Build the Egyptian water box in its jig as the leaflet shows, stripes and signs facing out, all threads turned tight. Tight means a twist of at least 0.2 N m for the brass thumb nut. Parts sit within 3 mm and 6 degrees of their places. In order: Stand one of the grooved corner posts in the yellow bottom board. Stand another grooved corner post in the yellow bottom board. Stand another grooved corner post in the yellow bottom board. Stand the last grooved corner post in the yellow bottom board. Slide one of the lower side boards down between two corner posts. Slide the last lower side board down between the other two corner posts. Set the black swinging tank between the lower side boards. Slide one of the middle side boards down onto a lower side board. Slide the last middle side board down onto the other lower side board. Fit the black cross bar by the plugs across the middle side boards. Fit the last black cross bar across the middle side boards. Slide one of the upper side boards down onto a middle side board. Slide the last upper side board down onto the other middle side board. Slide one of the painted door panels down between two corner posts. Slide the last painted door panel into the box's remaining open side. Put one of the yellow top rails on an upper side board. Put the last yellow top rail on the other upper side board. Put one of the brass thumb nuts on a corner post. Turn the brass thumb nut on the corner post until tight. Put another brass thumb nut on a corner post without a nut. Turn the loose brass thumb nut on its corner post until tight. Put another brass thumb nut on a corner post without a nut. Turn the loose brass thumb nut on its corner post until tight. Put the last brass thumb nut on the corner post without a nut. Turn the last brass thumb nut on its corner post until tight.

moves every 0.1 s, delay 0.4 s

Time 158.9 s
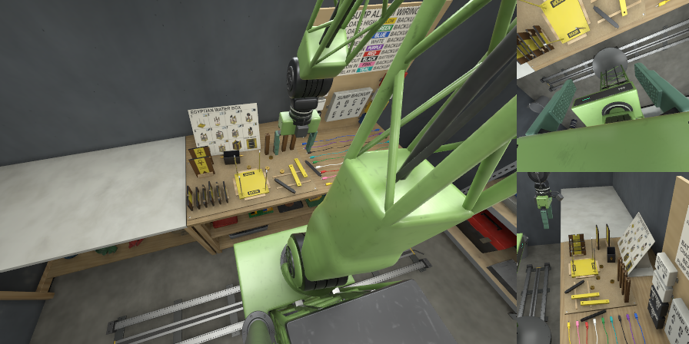C554 R528613354500600500599500512104e536461282

hold
R500501500
R500504500e500504500
R500509500e500510499
R500514500e500515499
R500517500e500518499
R500521500e500520501
R500525500e499521504
R500525500e499521505
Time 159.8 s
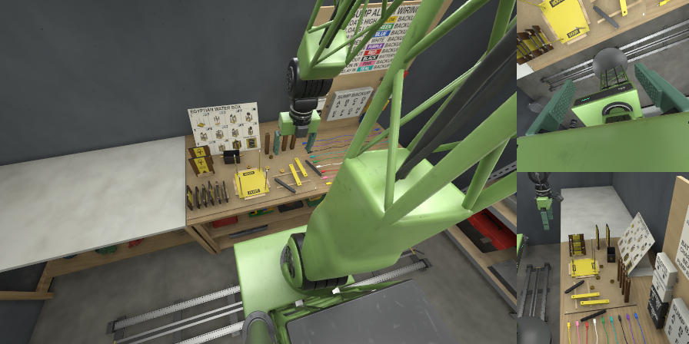C554 R528613354500600500599500512104e536462282

R500522500e500520502
R500520500e500520500
R500520500e500521499
R500521500e500521500
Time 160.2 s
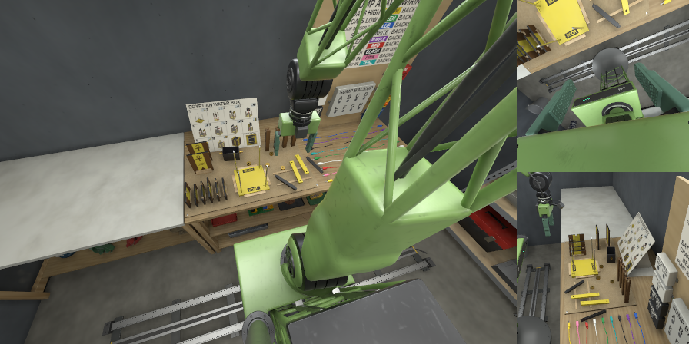C554 R528615354500600499599500512104e536462283

R500521500e500521501
R500520500e500521500
R500519500e500520498
R500520500e500520500
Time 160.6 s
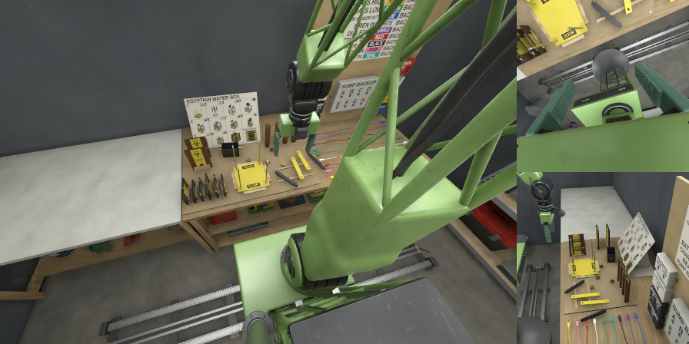C554 R528615354500600500599500512104e536462283

R500521500e500520500
R500520500e500521499
R500520500e500521499
R500522500e500521501
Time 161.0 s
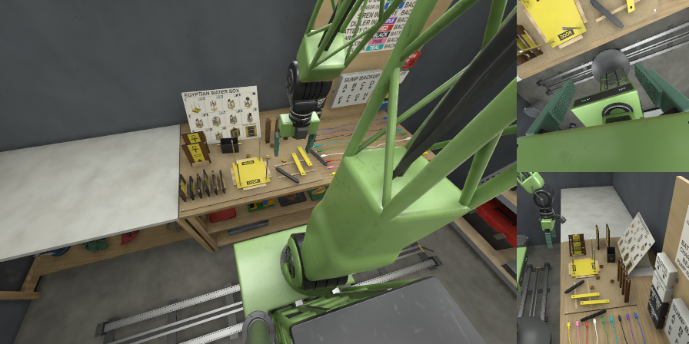C554 R528615354500600500599500512104e536462284

R500521500e500521500
R500520500e500521499
R500520500e500521499
R500521500e500521500
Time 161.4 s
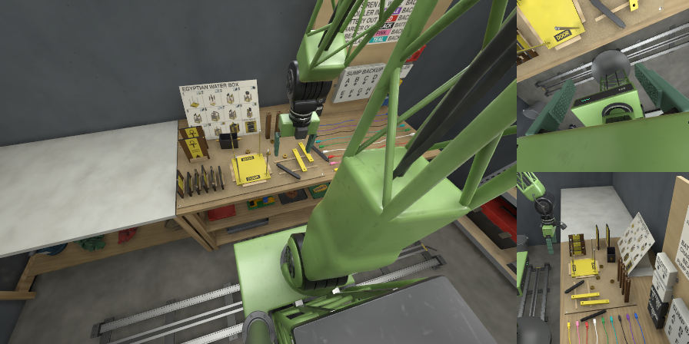C554 R528615354500600500599500512104e536462284

R500521500e500521501
R500520500e500521499
R500521500e500521500
R500521500e500521500
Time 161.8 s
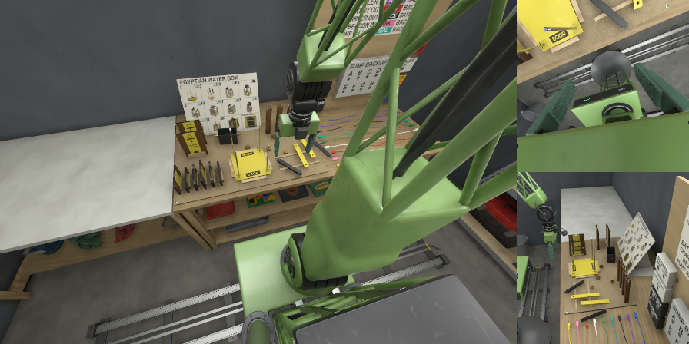C554 R528615354500600500599500512104e536462283

R500521501e500521500
R500519500e500521498
R500517500e501520495
R500513500e501519493
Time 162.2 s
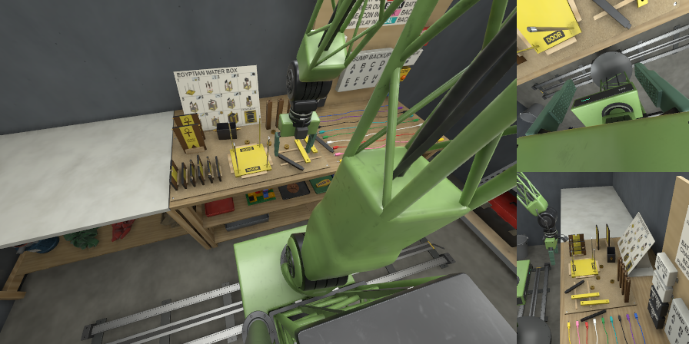C554 R528615354500600500599500512104e536462284

R500508500e501512495
R500504500
hold
hold
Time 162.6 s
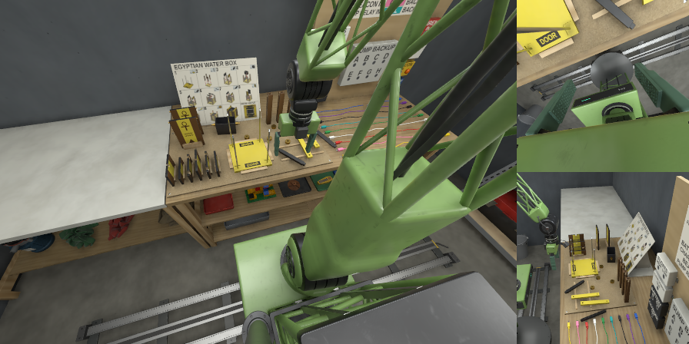C554 R528614354500600500599500512104e536462282

hold
R502499507500496500460
R504498517500492500460
R508496531500486500460
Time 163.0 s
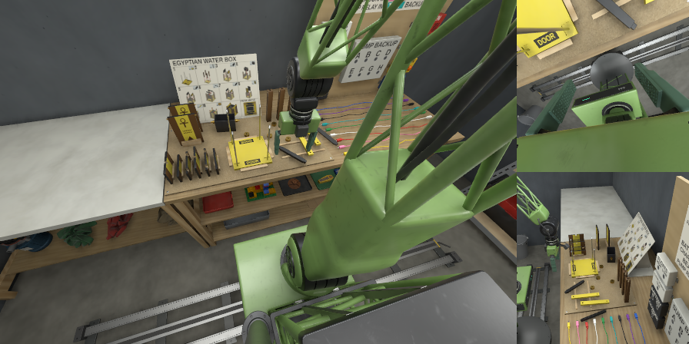C554 R528613354500600500599500512104e536461282

R511494542500481500460
R513493549500477500465
R514492551500476500500
R514492552501475500500
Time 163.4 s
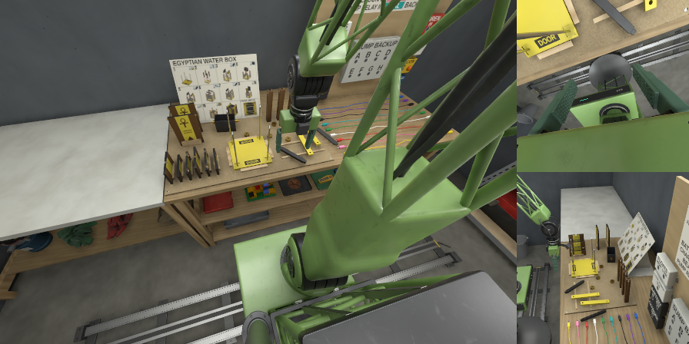C554 R530612359500600499598500521084e536461287

R514493552501475500500
R514492552501476499500
R514492553501476499500
R513492552500475500500
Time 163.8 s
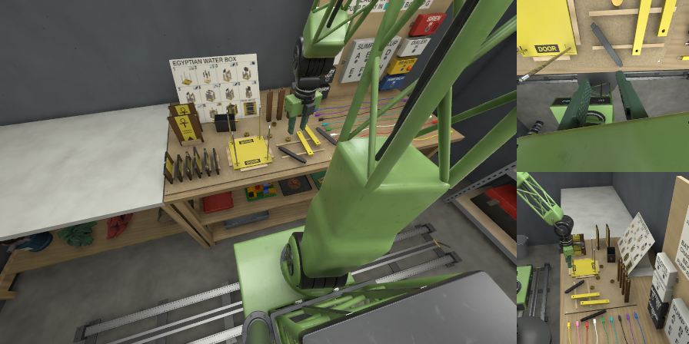C554 R535609378500600499587501548042e537462298

R514493552500476500500
R514493552501476500500
R513492552501475500500
R514492552501475500500
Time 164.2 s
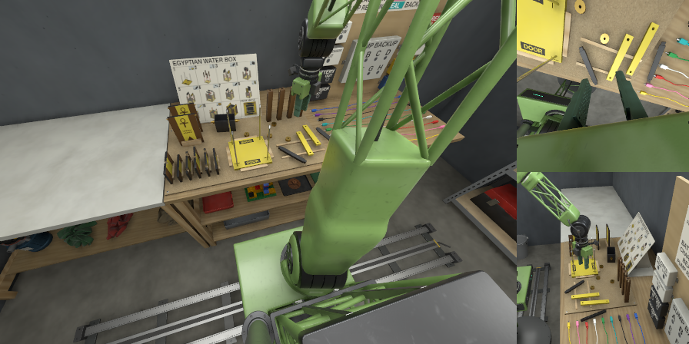C554 R542605403500600500560500580042e539467318

R514492552501476500500
R514492552501476500500
R513493552501476500500
R513499548500477500500
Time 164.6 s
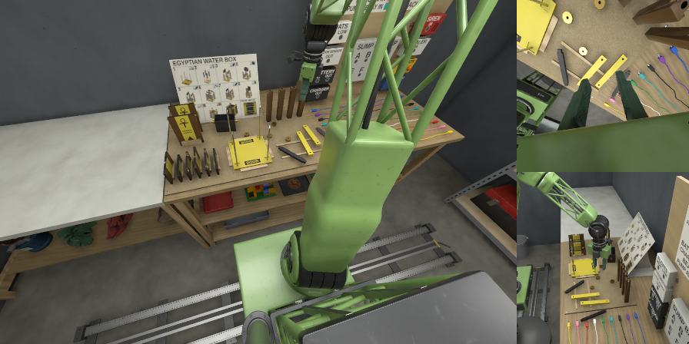C554 R547602423500600500531500595042e541471330

R511505542500480500500
R507512527501488500500
R503515511501495499500
R501510502
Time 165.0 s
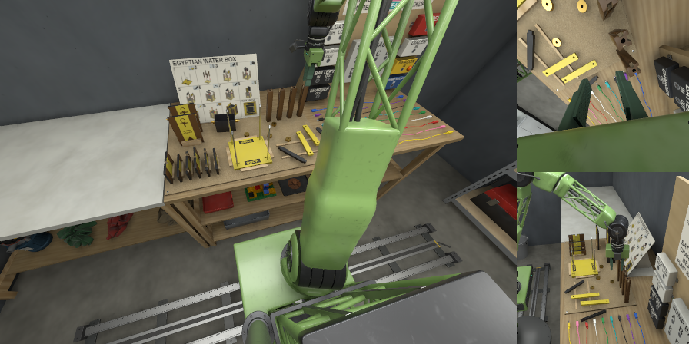C554 R554598448500600500491500600042e545479350

hold
R500500499
hold
hold
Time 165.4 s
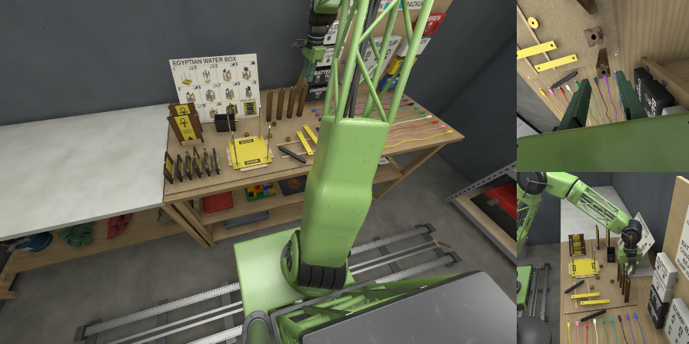C554 R556603458500600500475500597042e546484358

hold
R499506500
R499514500
R499522501
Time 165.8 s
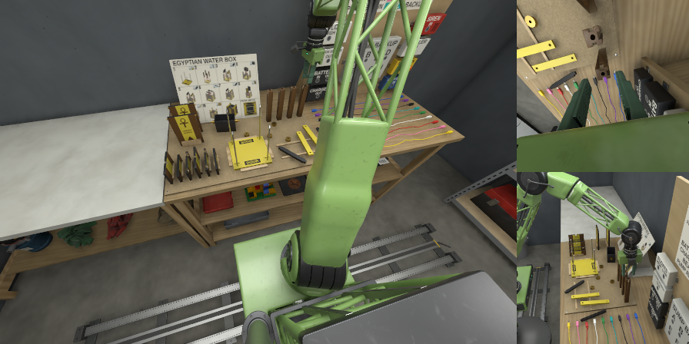C554 R556604458500600500475500597042e546484357

R500527500
R500529500
R500528500
R500521500
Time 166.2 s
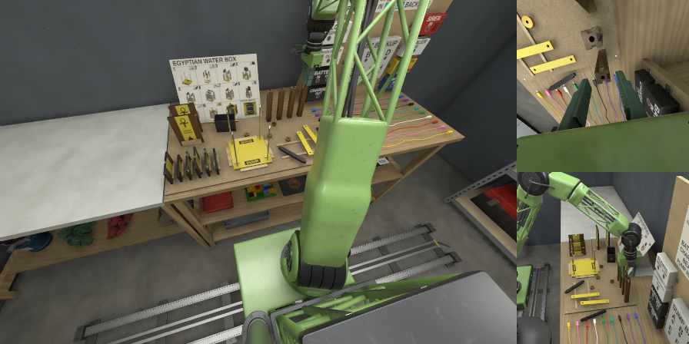C554 R556609458500600500475500597042e546485360

R500514500
hold
hold
R500500500
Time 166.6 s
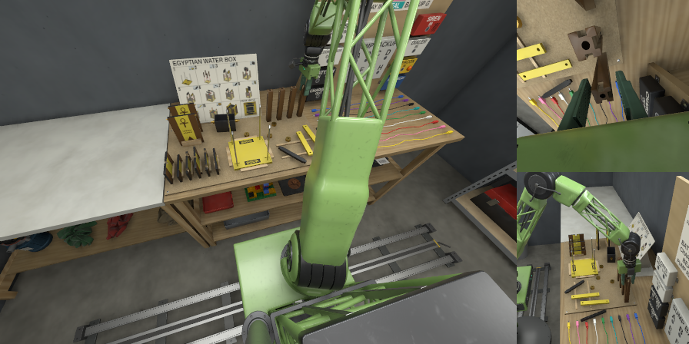C554 R556620458500600500475500597042e547488365

R500501500500500500470
hold
hold
hold
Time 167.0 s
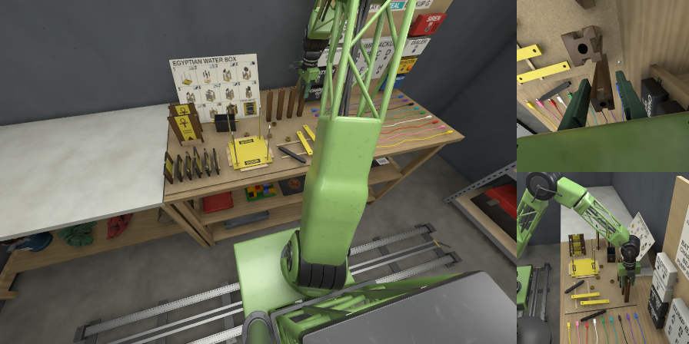C554 R556622458500600500475500597042e547489366

hold
hold
hold
hold
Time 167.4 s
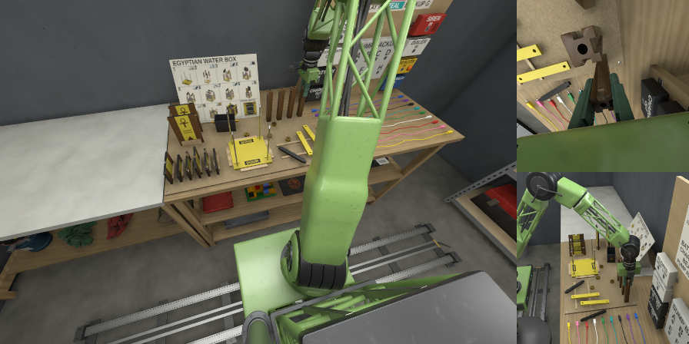C554 R556622458500600500475500597024e547489366

R500491500
R500480500
R500466500
R500455500
R500447500
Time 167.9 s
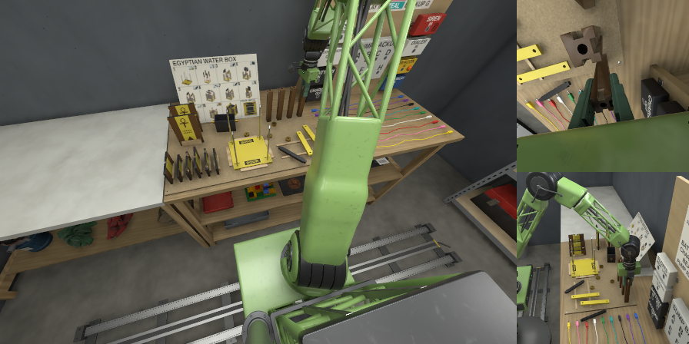C554 R556621458500600500475500597023e547489365

R500445500
R498445499500503501500
R496446496500507501500
R491450491500515500500
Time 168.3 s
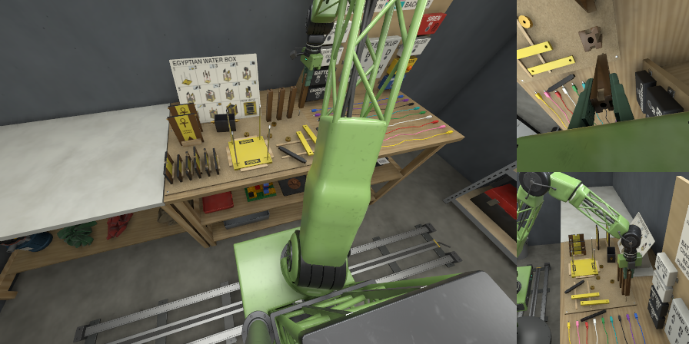C554 R556603458500600500475500597023e546483357

R485457487500523500500
R482471483500528500500
R481484482499531500500
R480493482499532500500
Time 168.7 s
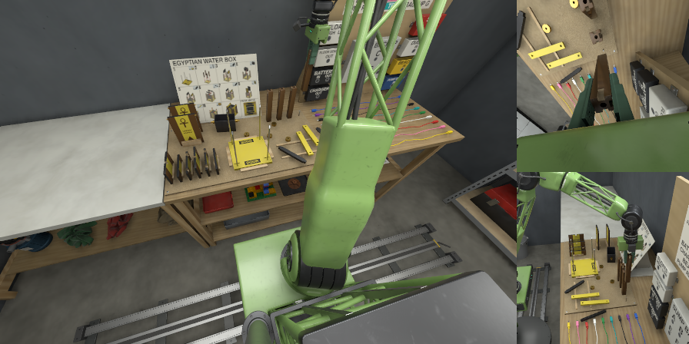C554 R554580456500600500487500599023e544478347

R481495482500532500500
R481496482500532500500
R480496483500532501500
R480496482500532501500
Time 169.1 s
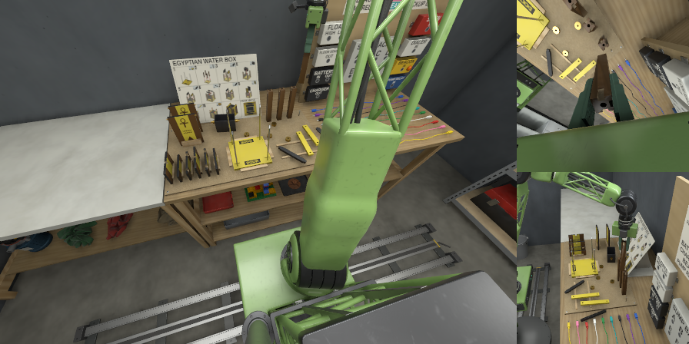C554 R546571448500600500532500595023e541474338

R481496481500532500500
R480496482499532500500
R480496482499532500500
R480497482500532500500
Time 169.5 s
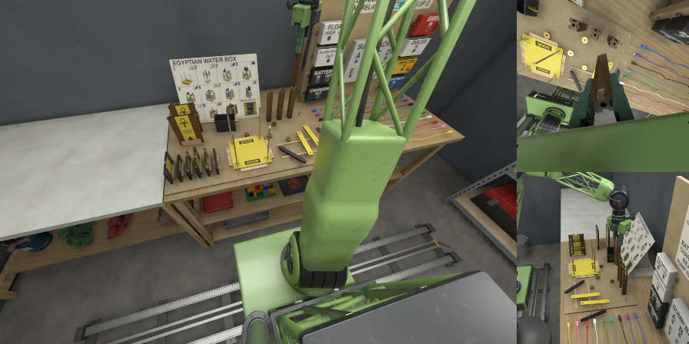C554 R537569441500600501572500569023e537471330

R481496481500532501500
R481495482500532501500
R481497483500532500500
R480496482500532500500
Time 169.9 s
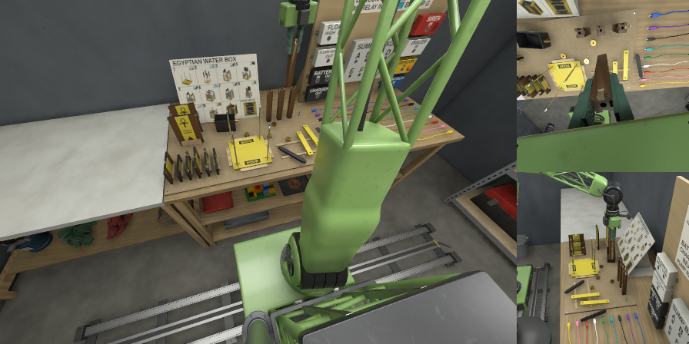C554 R529568433501600500596499528023e535468323

R480495481500532500500
R481496482500532501500
R480496482500532501500
R481496482500532500500
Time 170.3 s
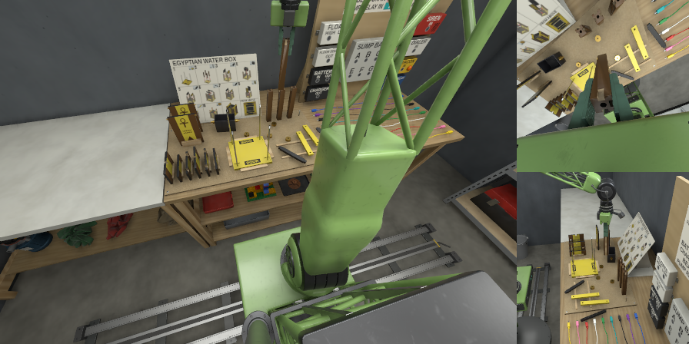C554 R520566425500600501598500480023e533466316

R480497482499532500500
R480496482500532501500
R481497482500531501500
R482501483500530500500
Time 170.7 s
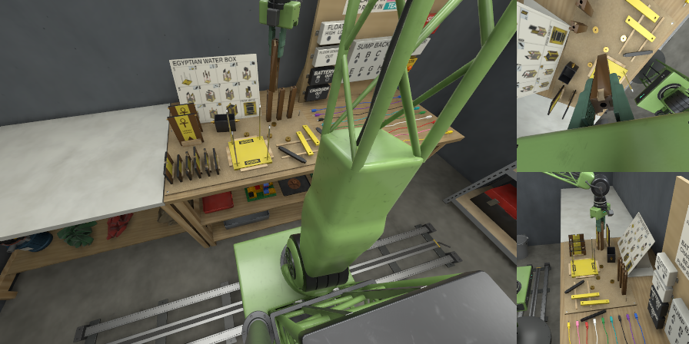C554 R512564417500600501577500437023e531465309

R483507485499528500500
R489513490500518500500
R496516496500507500500
R499511499
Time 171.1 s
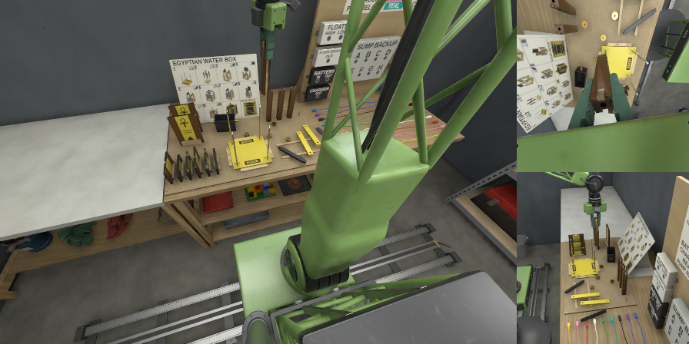C554 R503564410500600501540500408023e530463303

hold
hold
hold
hold
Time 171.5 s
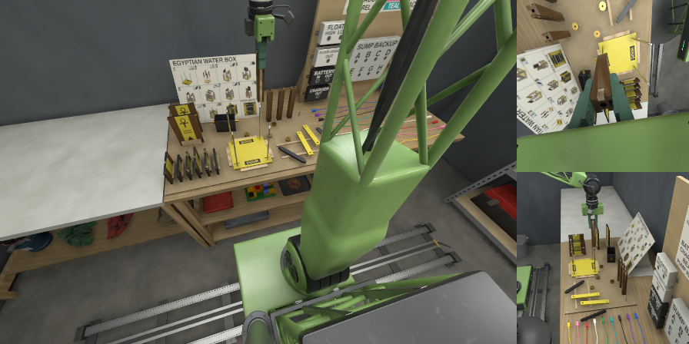C554 R500569407500600500525500403023e529464303

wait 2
R500505500
R500509500
R500510500
R500509500
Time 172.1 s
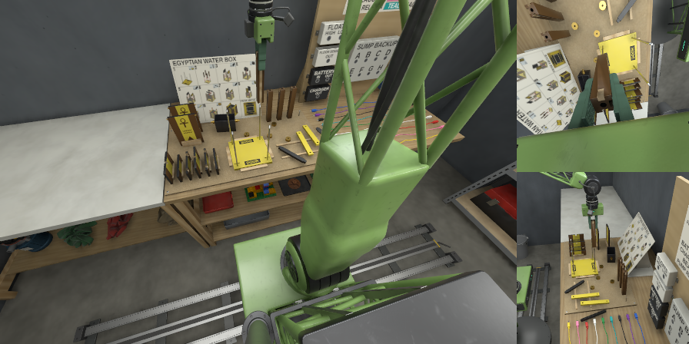C554 R500569407500600500525500403023e529464303

R500508500
R500507500
R500504500
hold
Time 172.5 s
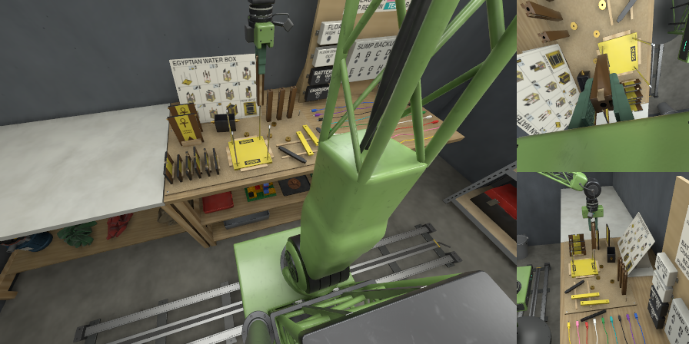C554 R500573407500600500525500403023e528464305

hold
hold
hold
R500507500
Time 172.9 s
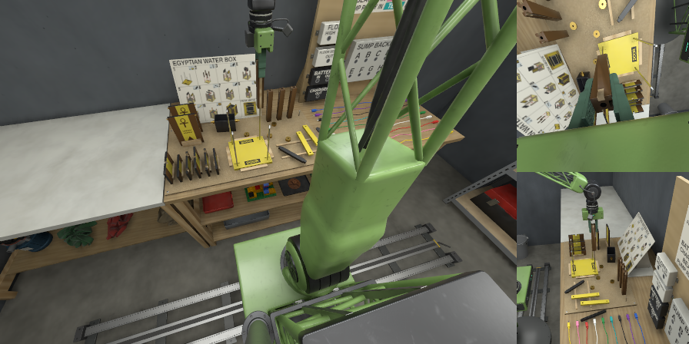C554 R500575407500600500525500403023e528464305

R500516500
R500527500
R500534500
R500539500
R500540500
R500540500
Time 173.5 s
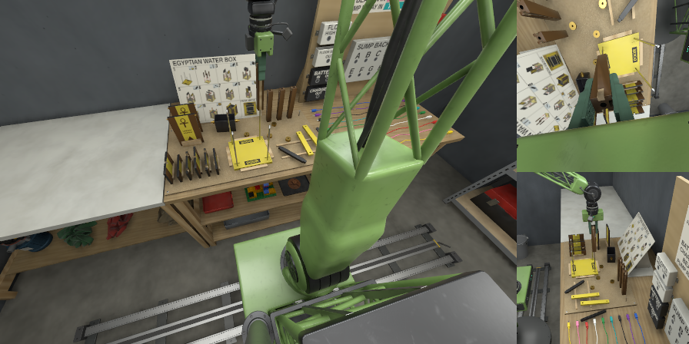C554 R500580407500600500525500403023e527465308

R500540500
R500540500
R500539500
R500532500
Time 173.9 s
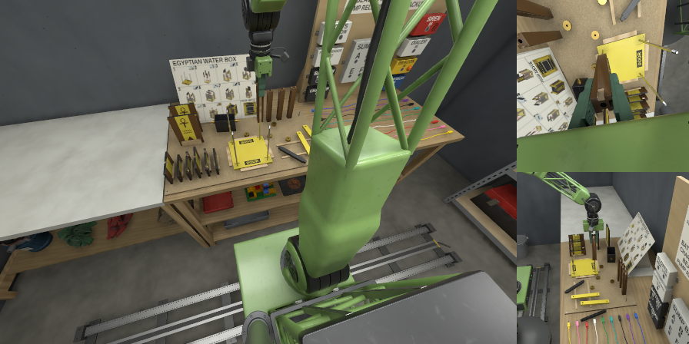C554 R500597407500600500525500403023e525467317

R500523500
R500515499
R499510500
R499506500
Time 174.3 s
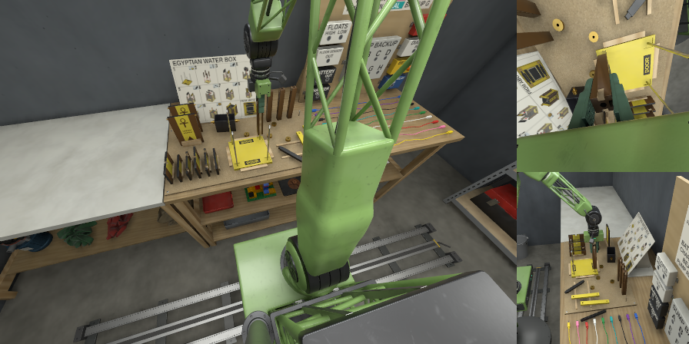C554 R501614407500600500525500403023e522471328

R500502500
hold
hold
hold
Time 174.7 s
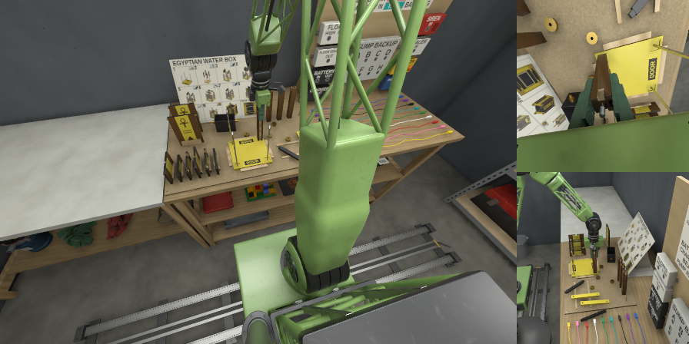C554 R500620407500600500525500403023e521472331

R500501500500500500513
hold
hold
hold
R500495500
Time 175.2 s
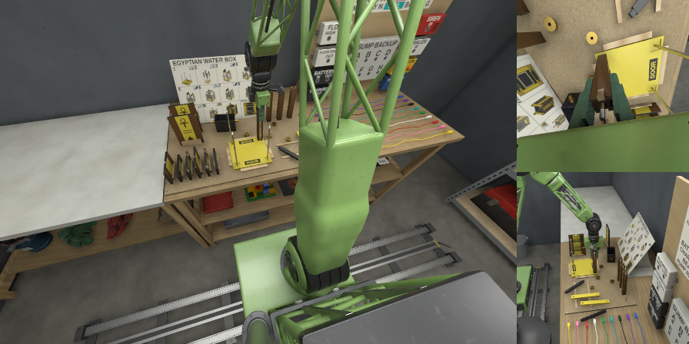C554 R500620407500600500525500403023e521472331

R500488500
R500476500
R500463500
R504456505
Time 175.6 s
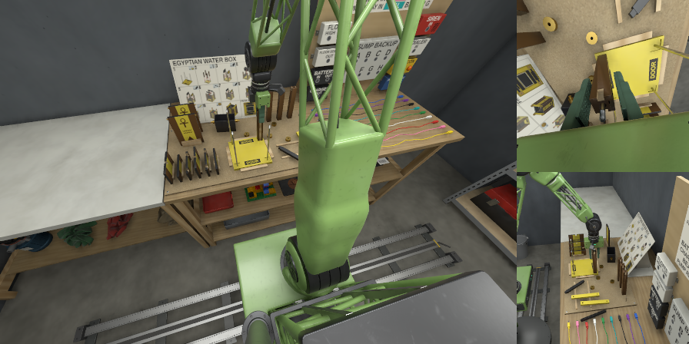C554 R500620407500600500525500403037e521472331

R510458516
R517469530500501500506
R524484539
R527496544
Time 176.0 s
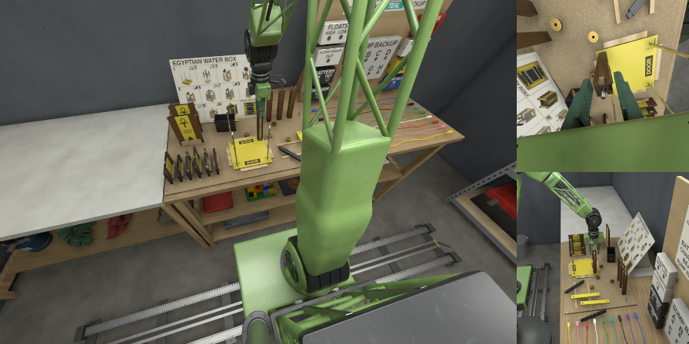C554 R501608407500600500525500403037e524468322

R528501546
R528500546
R529500546500500500500
R527504544
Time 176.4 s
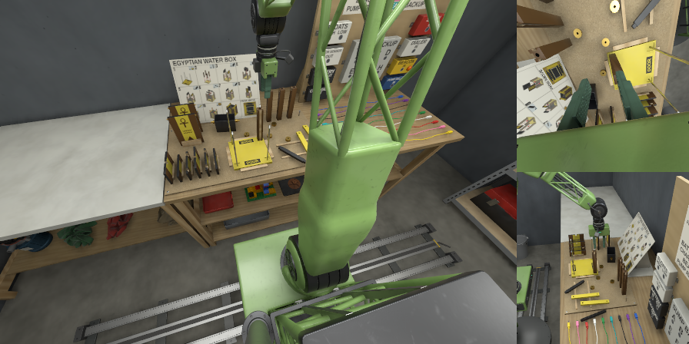C554 R509597420500600500524500403043e527470328

R524509540
R518514530
R509517515
R502514503
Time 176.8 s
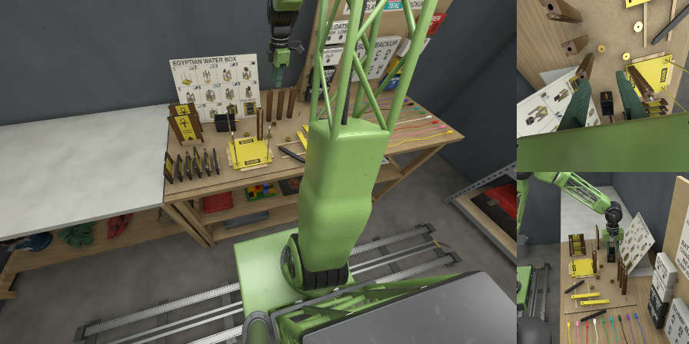C554 R521597440500600500524500403043e531476343

R500507500
hold
hold
hold
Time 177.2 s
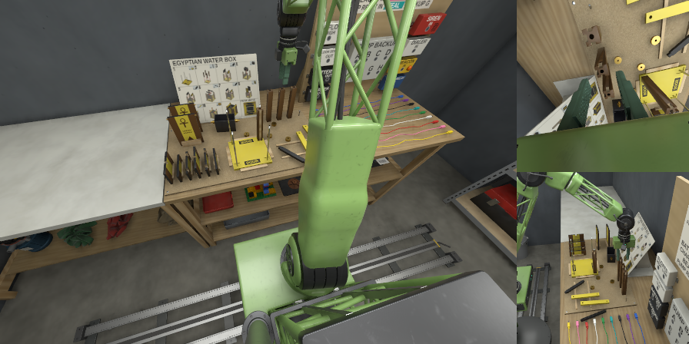C554 R527603450500600500524500403043e533480352

hold
R500506500
R500513500
R500522500
R500527500
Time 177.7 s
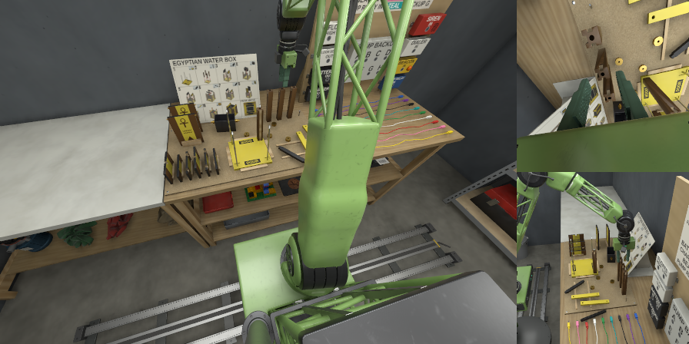C554 R527604450500600500524500403043e533480352

R500529500
R500527500
R500521500
R500515500
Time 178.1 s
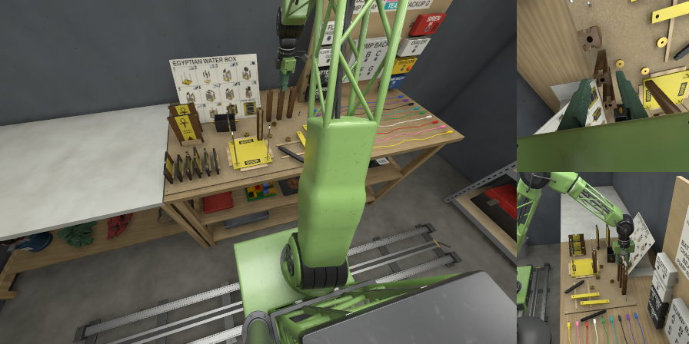C554 R527612450500600500524500403043e533483356

hold
R500502500
hold
R500500500500500500470
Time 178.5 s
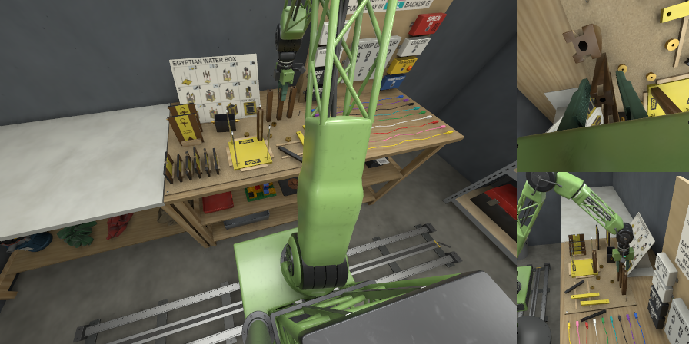C554 R527622450500600500524500403043e533485361

hold
hold
hold
hold
hold
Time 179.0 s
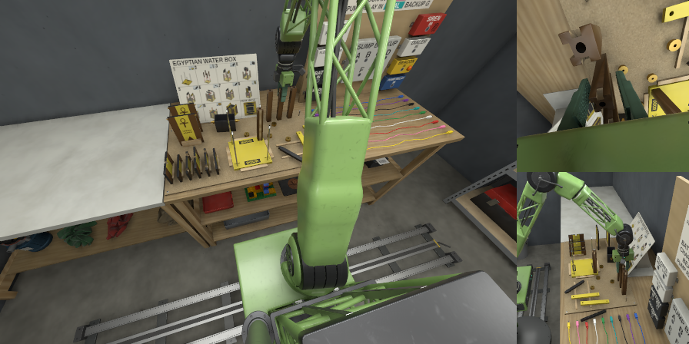C554 R527622450500600500524500403034e533486361

hold
hold
R500492500
R499482500
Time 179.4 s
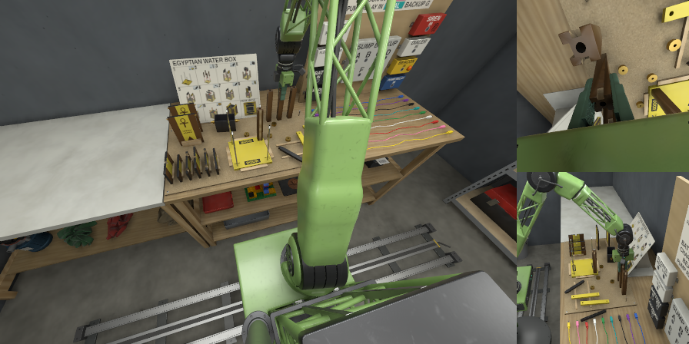C554 R527622450500600500524500403023e533486361

R499468499
R499459496
R497455486
R494456476
R492464465
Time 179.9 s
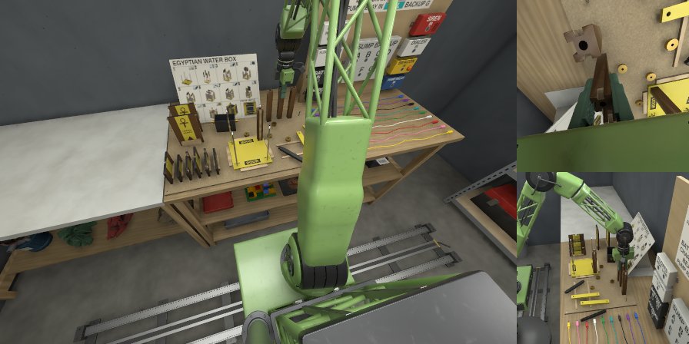C554 R527617450500600500524500403023e533483357

R491472458
R489475454
R488475453
R489476453
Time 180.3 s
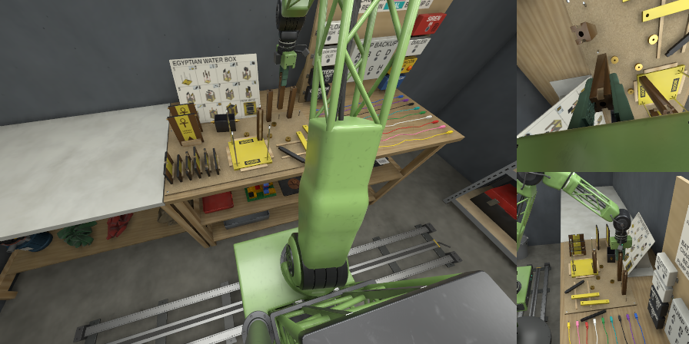C554 R525598443500600501524501403023e532475341

R489477454
R489476454
R489476454
R489476453
